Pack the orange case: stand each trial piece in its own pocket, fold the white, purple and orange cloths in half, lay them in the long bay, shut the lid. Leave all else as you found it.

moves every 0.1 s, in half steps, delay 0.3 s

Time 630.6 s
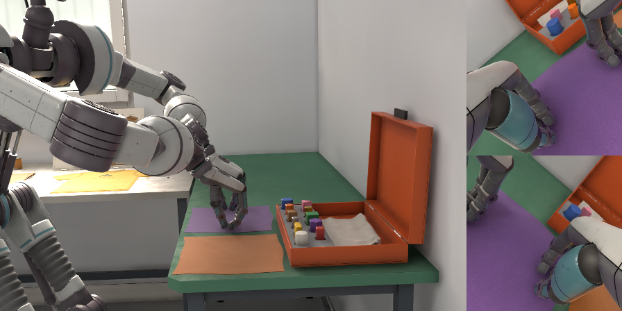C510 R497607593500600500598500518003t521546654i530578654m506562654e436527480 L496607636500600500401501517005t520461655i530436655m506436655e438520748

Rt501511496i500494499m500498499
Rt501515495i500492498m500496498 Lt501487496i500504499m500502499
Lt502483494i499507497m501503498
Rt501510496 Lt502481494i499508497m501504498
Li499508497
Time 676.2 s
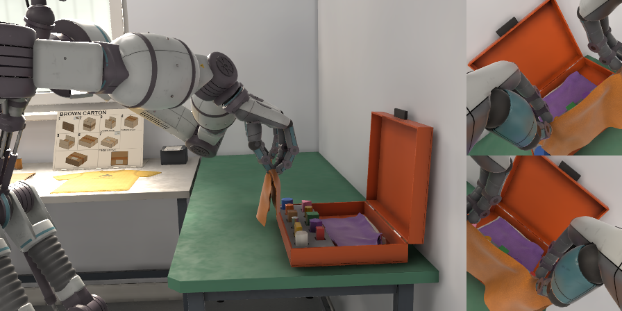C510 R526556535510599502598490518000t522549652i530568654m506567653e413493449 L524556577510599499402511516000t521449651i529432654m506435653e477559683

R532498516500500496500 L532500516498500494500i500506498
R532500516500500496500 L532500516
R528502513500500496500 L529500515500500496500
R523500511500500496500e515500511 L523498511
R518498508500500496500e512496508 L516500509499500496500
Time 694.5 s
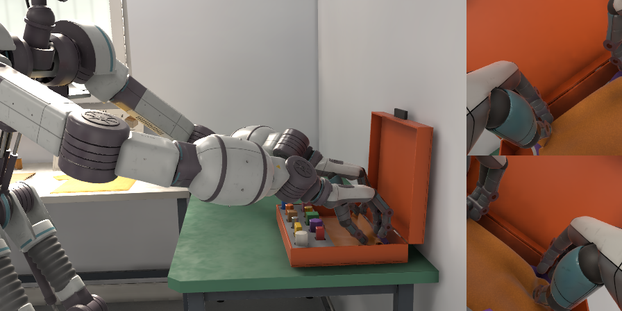C510 R582601539542591507589458517021t522537654i530579655m506579655e436533484 L586599585534594494407534515000t520448652i529433654m506436653e471566683

R504500499
R507500497
R510500498
R508500499
R508500499
R506500500
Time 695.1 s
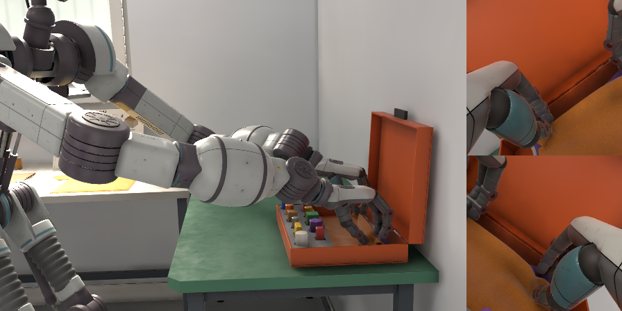C510 R583601539542590507589457517021t522537654i530579655m506579655e437533485 L586599585534594494407534516000t520448652i529433654m506436653e471566683

hold
hold
R500500500
hold
Rt500504500i500498500m500498500e504488500
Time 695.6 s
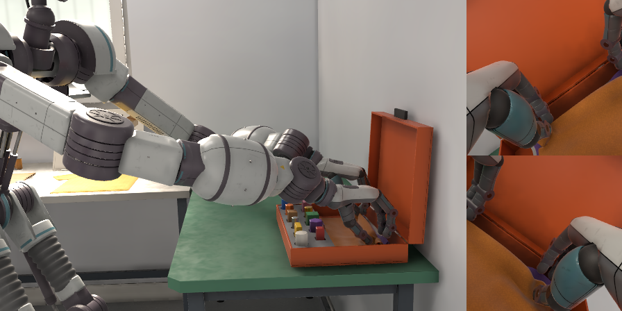C510 R585601539542590508589457517021t522537654i530579655m506579655e438532486 L586599585534594494407534516000t520448652i529433654m506436653e471566683

R500502500499500503500t500507500i500494500m500495500
R502504499498500507500m500495500
R500506500499500509500t500506500i500494500m500495500
R502504499498500507500t500506500i500494500m500495500
R500504500498500507500t500506500i500494500m500495500
R500502500t500506500i500493500m500495500
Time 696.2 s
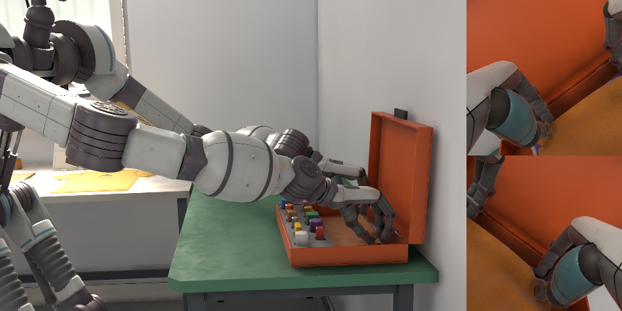C510 R585602539539592507590460517010t522543654i530573655m506574655e440529486 L586599585534594494407534516000t520448652i529433654m506436653e471566683

Rt500506500i500493500m500494500
Rt500507500i500493499m500494500
Rt500507499m500494500
Rt500508498i499493498m500498499
Rt501513496i499490497m501496498
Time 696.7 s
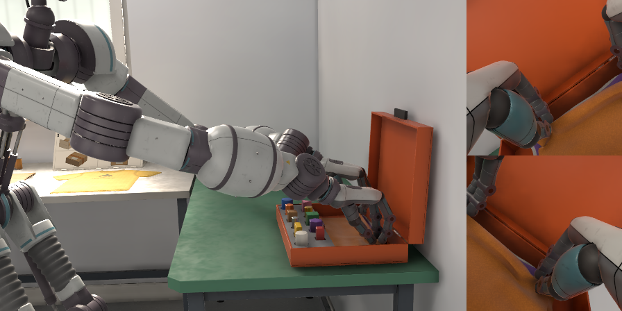C510 R585602539536593506592464517000t522549655i530567656m506566655e442524488 L586599585534594494407534516000t520448652i529433654m506436653e471566683

Rt501517494i499487495m501495497
R501502497t501519494i499487495
Rm500494497
hold
Lm500501500
Lt502493498i500506498
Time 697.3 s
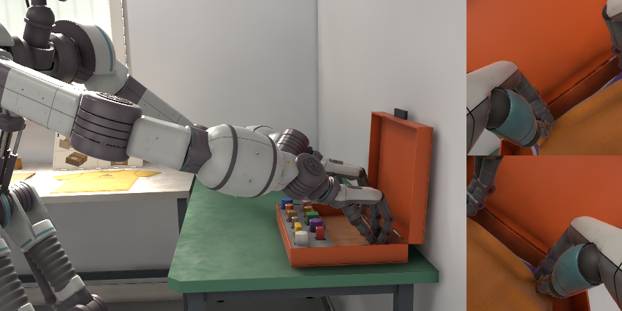C510 R585602539536593506592464517000t521550655i531565656m506565655e442524488 L586599585534594494407534515000t521447652i529435653m506436653e471566683

hold
hold
R500498500501500502500 L498498501
R498494501 L497496499m500502499
R498492501 L497496499
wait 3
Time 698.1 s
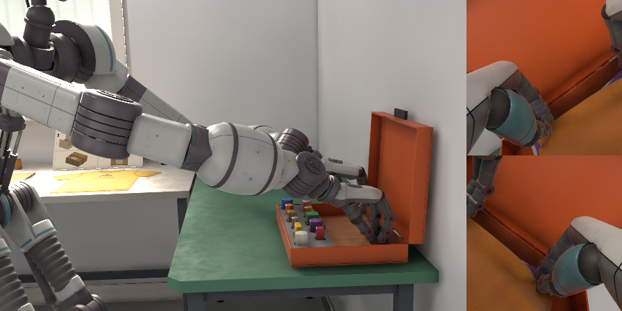C510 R584602539535593507592464517000t521550655i531565656m505565655e442523487 L585599585534594494407534515000t520447652i530434654m506436653e471566683

R500500500 Lt502494498i500506498m500501500
L498500501t502501499i500500499m500496500
L496500500t501510501i500493501m500492501
L496500500t501513501i500490500m500492500
L496502501i500491501m500491501
Lt500505501
L498506501
L500508500
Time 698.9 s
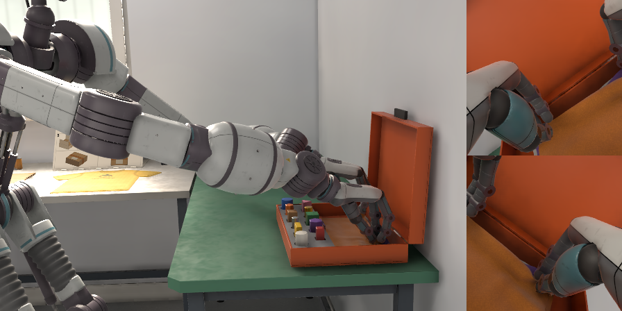C510 R584601539535593507592464517000t521550655i531565656m505565655e442523487 L584599585534594494407534515009t521457653i530427654m506429654e470566684

L500512500
L500512500
L500510500
L500506500
L500504500
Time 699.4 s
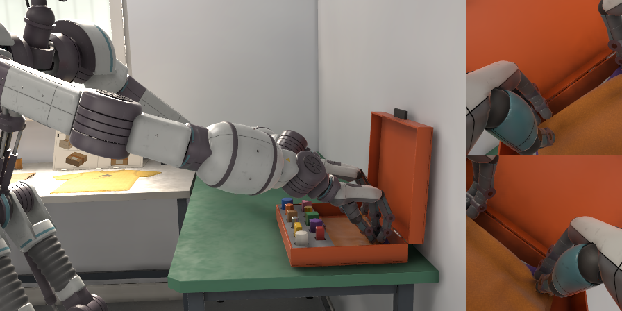C510 R584601539535593507592464517000t521550655i531565656m505565655e442523487 L584601585534594494407534516016t521460654i530424655m506424654e470567684

hold
hold
hold
R503498501499500498500
R503496501500500496500
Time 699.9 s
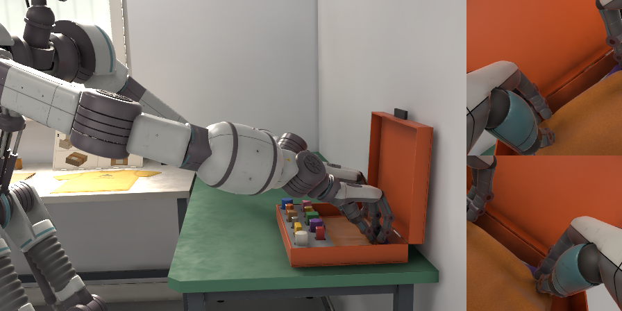C510 R584601539535593507592464517000t521550655i531565656m505565655e442523487 L584602585534594494407534516016t521460654i530424655m506424654e470568683

R504492500502500495500
R506492500502500493500
R509490501502500493500
R508494504502500493500
R510490503502500493500
R507494502502500493500
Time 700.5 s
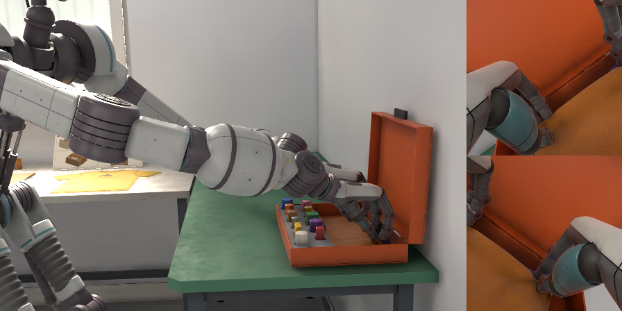C510 R586600539539592507590461517000t521550655i531565656m505565655e441525487 L584602585534594494407534516016t521460654i530424655m506424654e470568683

R509492501501500491500
R510494503501500491500
R511492502502500493500
R510494503502500493500
R507496502502500493500
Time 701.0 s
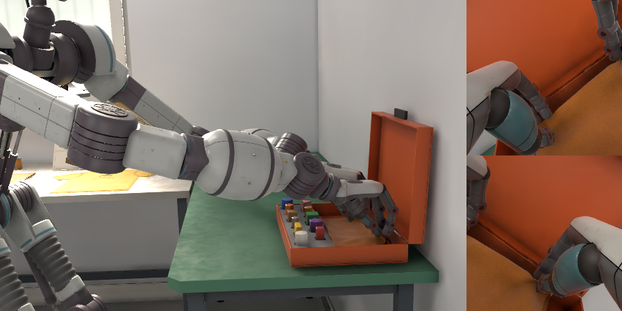C510 R588598539544589508588455516000t521550655i531565656m505565655e440530487 L584602585534594494407534516016t521460654i530424655m506424654e470568683

R505498502
hold
hold
hold
hold
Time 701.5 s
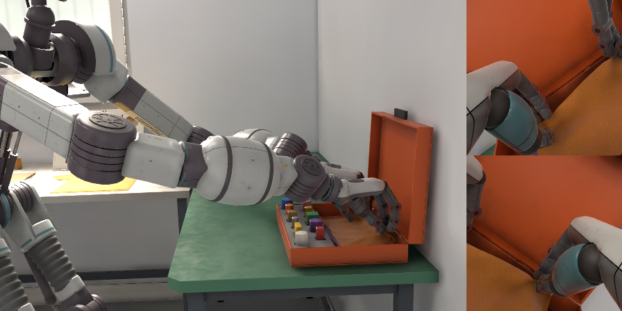C510 R590596540549587509585450516000t521550655i531565656m505565655e439534489 L584602585534594494407534516016t521460654i530424655m506424654e469568683

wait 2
L501496502
L501494502
L500494506
L499496509
L502498510501500502500
L500502506501500504500
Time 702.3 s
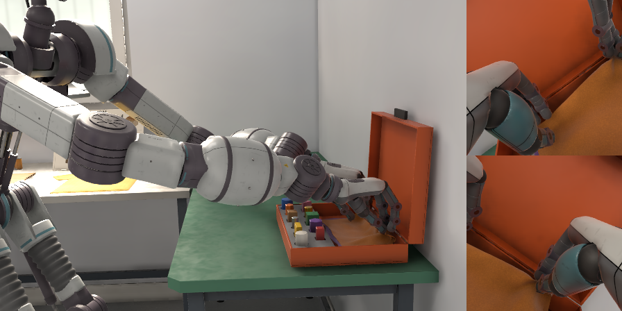C510 R590596540549587509585450516000t521550655i531565656m505565655e439535489 L584601585534594494407534515016t521460654i530424655m506424654e470567684

L501506502
L500508500
L500506500
hold
hold
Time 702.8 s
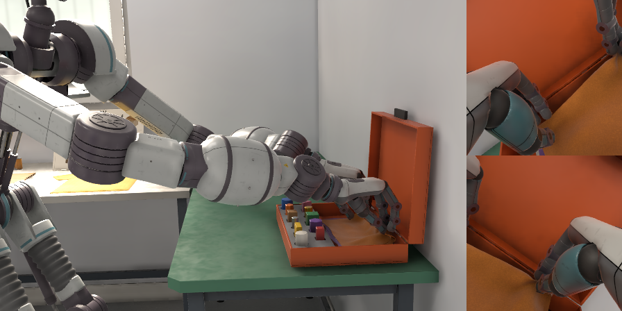C510 R590596540549587509585450516000t521550655i531565656m505565655e439535489 L584602587532595495407533516016t521460654i530424655m506424654e470567685

R497500499 L498502501500500504500
R493500498499500503500 L497504499502500510500
R491500499498500507500 L497502499502500512500
R491498499498500507500 L495500498502500512500
R490500497498500507500 L494502500
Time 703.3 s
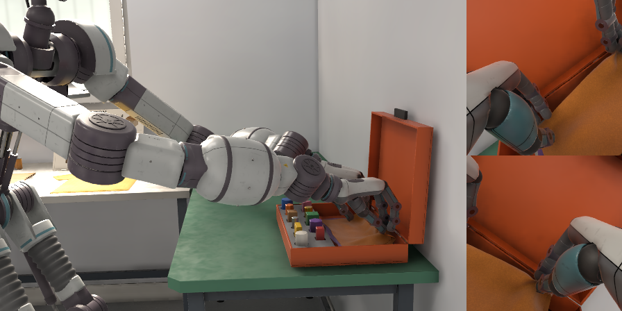C510 R590596540549587509585450516000t521550655i531565656m505565655e439535489 L584603587530595495406531516016t521460653i530424655m506424654e470567685

R489502498499500509500 L491502499
R489500498499500509500 L489500500
R489498498499500509500 L490500502
R489500498496500508500 L492500501
R490500497496500508500 L494500500
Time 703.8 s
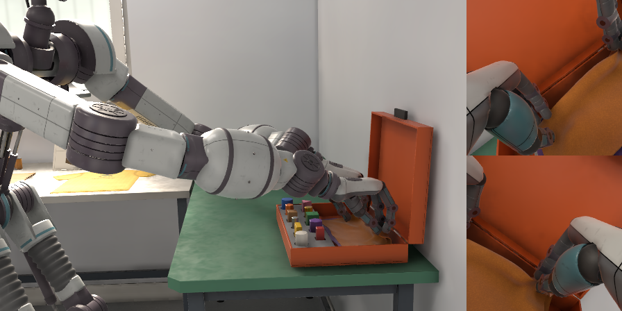C510 R587596540543590508588456516000t521550655i531565656m505565655e440529487 L582603587524597496404524516016t521460653i530424655m506424654e471565684

R491500499498500507500t502517494 L496500500
R493500498 L496500500
hold
Lt500501500
hold
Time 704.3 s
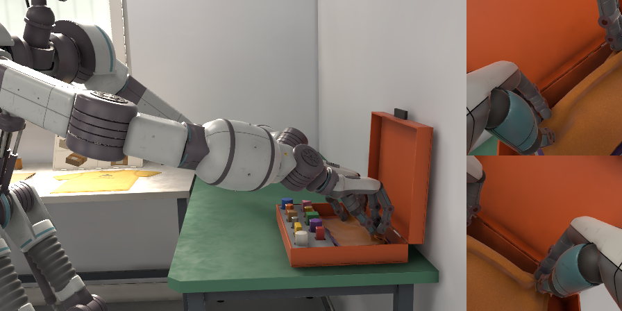C510 R584596539537592507591462517000t521550655i531565656m505565655e441524485 L580603587524597496404524516016t521460653i530424655m506424654e470566685

hold
L500494500
L500486500
L504484499501500502500e511488500
L508488499500500504500
L513494500500500506500
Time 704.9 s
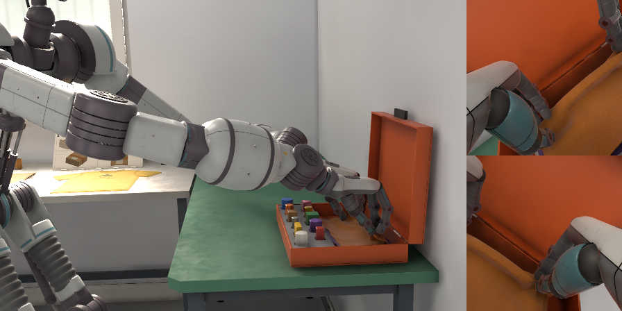C510 R584596539537593507591462517000t521550655i531565656m505565655e441523485 L580602587524597496404524516016t521460653i530424655m506424654e470566685

L515500499501500508500
L513504500501500508500
L506510500500500506500
L502512499
L500510500
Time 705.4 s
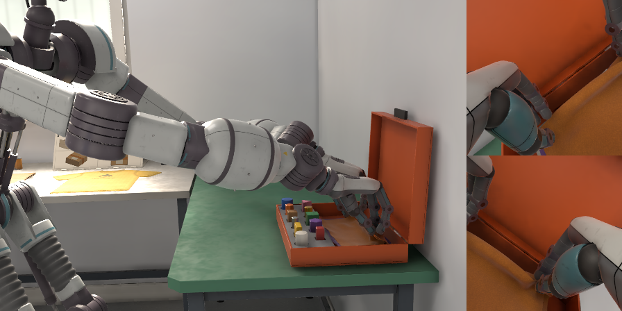C510 R584596539537593507591462517000t521550655i531565656m505565655e441523485 L583600587519598497403520516016t521461653i530424655m506424654e473563683

hold
L500504500
hold
hold
hold
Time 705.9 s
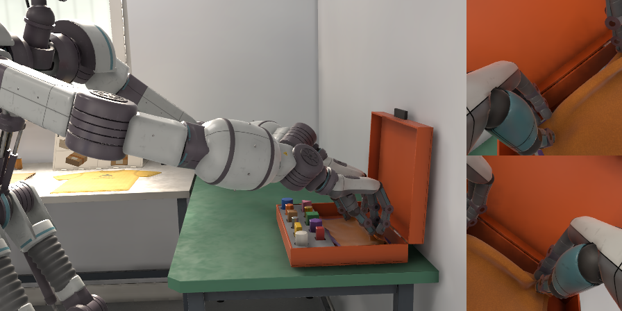C510 R584596539537593507591462517000t521550655i531565656m505565655e441523485 L583603587517598497403518516016t521461653i530424655m506424654e474563682

L500500500501500502500t500498500i500502500m500502500
L501502502501500504500t500494500i500505500m500505500
L503502501i500506500m500505500
L502502499t500495500i500506500m500505500
Lt500495500i500506500m500505500
L500502500t500495500i500506500m500505500
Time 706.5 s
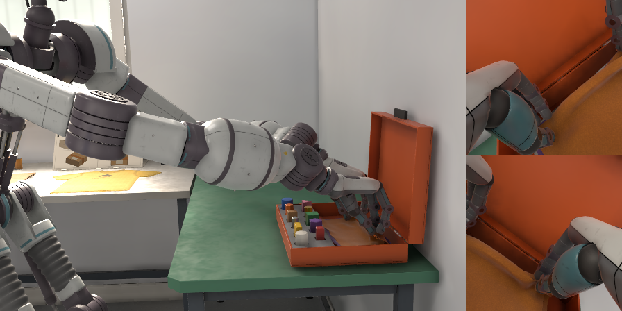C510 R584596539537593507591462517000t521550655i531565656m505565655e441523485 L583603587516599497403516516010t521457653i530427655m506427655e474563681

Lt500495500i500507500m500506500
Lt500494500i500507499m500506500
Lt500493499m500507499
Lt500493498m500504498
Lt500488496i499507497m501506497
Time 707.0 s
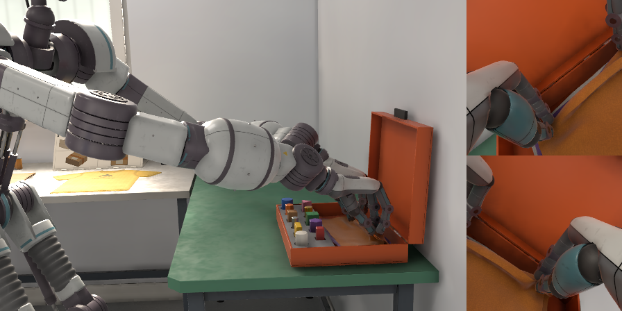C510 R584596539537593507591462517000t521550655i531565656m505565655e441523485 L583603587516599497403516516000t522452654i530435655m506432656e474563681

Lt500484494i499510496m501507496
hold
hold
hold
hold
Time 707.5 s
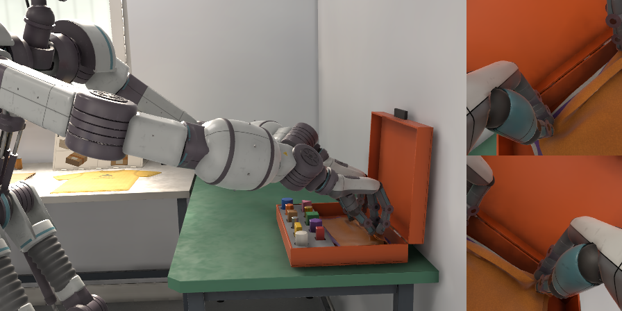C510 R584596539537593507591462517000t521550655i531565656m505565655e441523485 L583603587516599497403516516000t522450654i530437655m505434656e474563681

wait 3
L500498500
L500494500
L500488500
L498486501
L497484499
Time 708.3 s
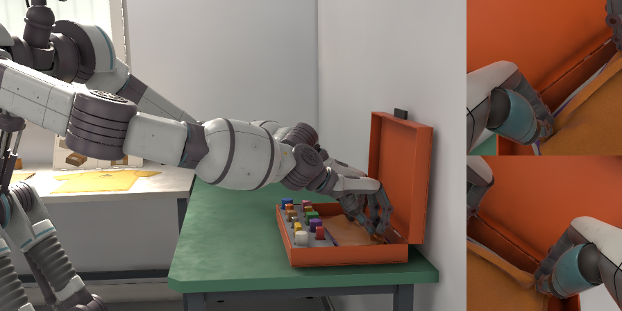C510 R584596539537593507591462517000t521550655i531565656m505565655e441523485 L583603587516599497403516516000t520448653i530436655m506439653e474563681

L497484499
L498484501
L498486501t502486496
L498488501
L499492498
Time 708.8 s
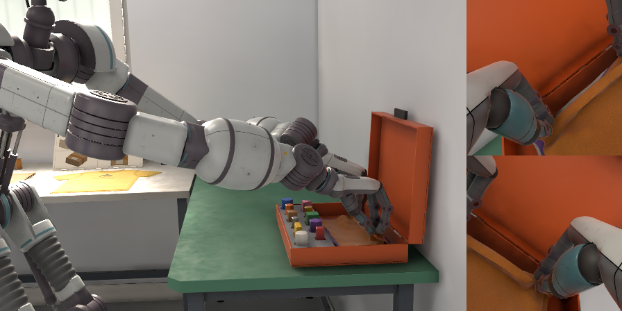C510 R584596539537593507591462517000t521550655i531565656m505565655e441523485 L583599587516599497403516516000t521448653i530436655m506439653e475562682

L500496500
hold
L500500500t501500499i500500499m500496501
hold
Lt500501499i500500499
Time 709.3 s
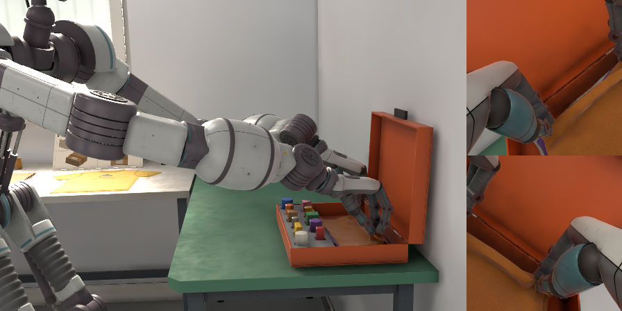C510 R584596539537593507591462517000t521550655i531565656m505565655e441523485 L582597587516599497403516516000t521448654i530436655m506439653e475562682

Lt500497499i500502499m500500501
Lt501495499i500503499m500501500
R504500500t502515495i499489496m501496498
R509500501501500497500t501505498i499498499m500502499 Lt501497499
R511500500500500496500t501494499i499510501m500509500
R511502500500500496500t501490499i499511500m500511500
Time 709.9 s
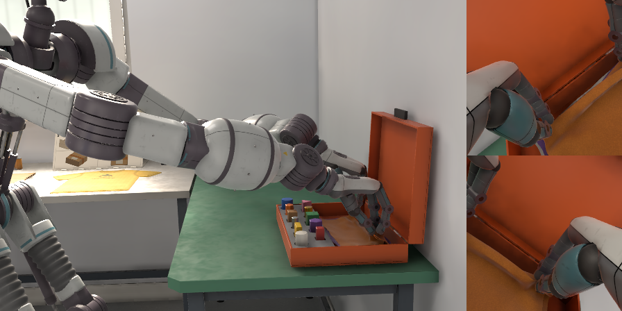C510 R584596539537593507591462517000t521550655i531565656m505565655e441523485 L582597587516599497403516516000t520449653i530434655m506436655e475562682

R511498500500500496500t502489499i500514500m500509500 Lt501497499
R508498499502500495500t500494500i500505499
R504494499t500498500i500500499e497502499
R499486498e497492493
R495480493e494492485
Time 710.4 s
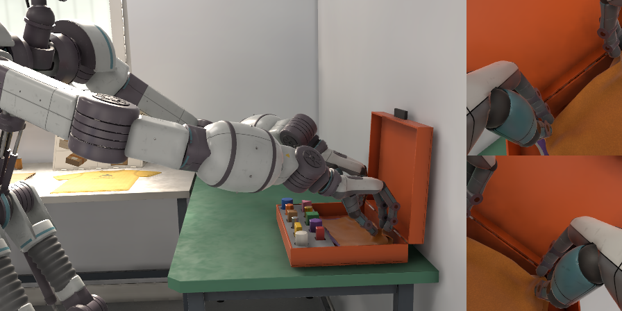C510 R587596539540591507590459517013t521542653i530576656m506575655e441525486 L582597587516599497403516516000t520449653i530435655m506436654e475562682

R488494485500502500500e489502481
R485500478499504498500e483506478
R484500480500504500500e484508480
R486504480500504500500e485508482
R488510479e486510486
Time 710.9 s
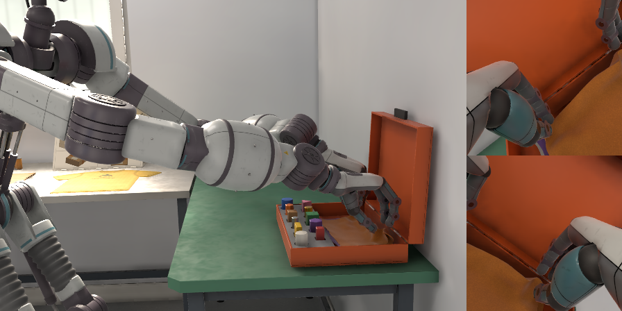C510 R586593537541591507589458516016t521539653i530576655m506577654e440525484 L582597587516599497403516516000t520449653i530435655m506436654e475562682

R493514481e490510491
R496518484
R498520488
hold
hold
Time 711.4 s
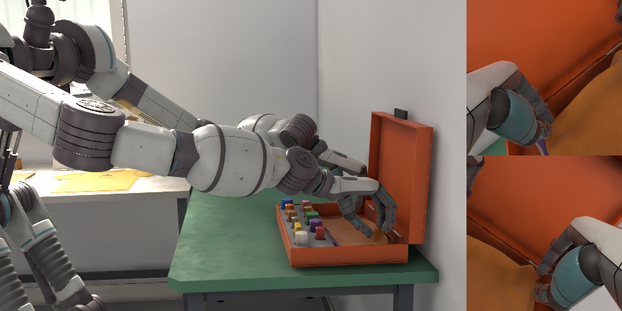C510 R583595532542590506589457514016t521539653i530576655m506577654e436527480 L582597587516599497403516516000t520449653i530435655m506436654e475561682

hold
R501508502500504500500
R502516499500508500500
R502522499
R502518499
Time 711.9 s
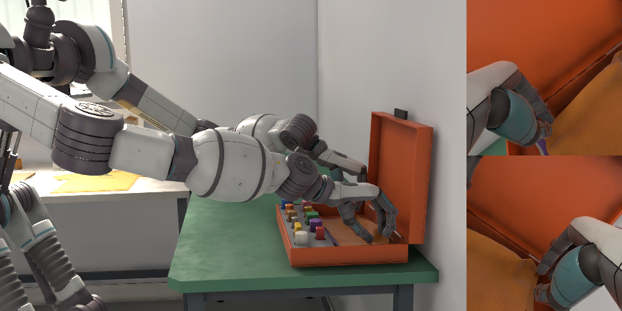C510 R582597530542591506589457514016t521539653i530576655m506577654e435528480 L582597587516599497403516516000t520449653i530435655m506436654e475562682

R501516502
R500514500
R500512500
R500510500
R499508503
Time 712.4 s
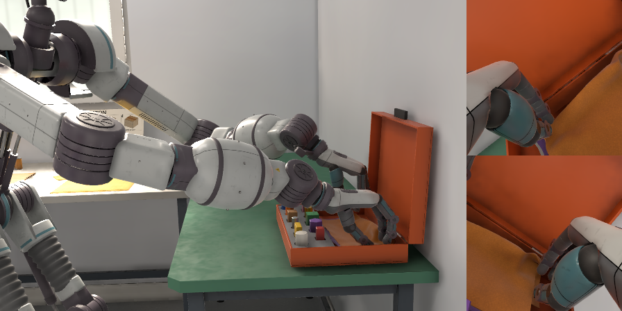C510 R583602530542591505590458511016t521539653i530576655m506577654e435533482 L582597587516599497403516516000t520449653i530435655m506436654e475562682

R498506501
hold
hold
R498502501499502503500t500496500i500502500m500501500
R496502500500502506500t500492501i500505500m500505500
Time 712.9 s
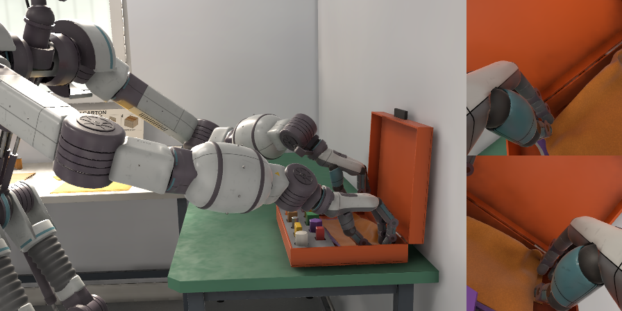C510 R583604530542591505590457511015t521541653i530576655m506577654e435535483 L582597587516599497403516516000t520449653i530435655m506436654e475562682

R496500500500500506500t500487501i500508500m500508500
R496500500498500507500t500482501i500510500m500510500
R494502500498500507500t500480500i500509500m500509500
R494504500498500507500t500482500
R494506500498500507500t501484500
